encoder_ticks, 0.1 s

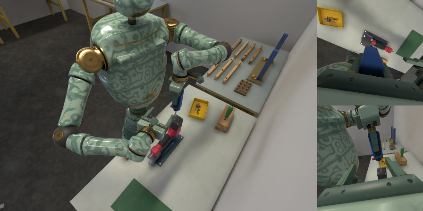R joints 44 49 -47 103 -67 89 -103, 356 -107 386, -38 91 -17, 92 38 -2, 85. L joints 89 14 -76 112 -136 129 74, 341 5 392, 2 -1 -100, 38 -92 1, 42. Torso joints 464. Base. Camera 681 -433 968, -48 45 -75, 67 74 2
2554,2603,1508,3218,1284,3056,872,85,3063,2203,1181,3322,501,3520,2889,42,464,0,0,2048

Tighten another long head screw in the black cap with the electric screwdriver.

2555,2601,1506,3213,1282,3057,869,85,3050,2195,1182,3354,497,3525,2924,32,464,0,0,2048
